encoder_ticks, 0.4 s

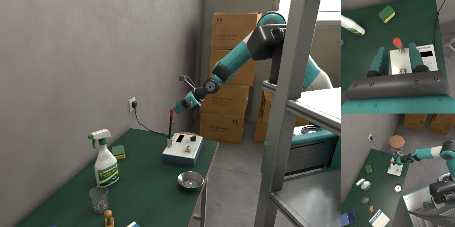R joints -44 32 114 -9 -17 -9, 605 321 952, 45 64 -62, 82 -57 0, 42. Torso joints 627. Camera -369 656 1355, 88 -27 -39, -29 -96 -1
1543,2409,3350,1948,1854,1941,42,627

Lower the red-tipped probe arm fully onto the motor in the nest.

1536,2440,3323,1954,1844,1945,31,627
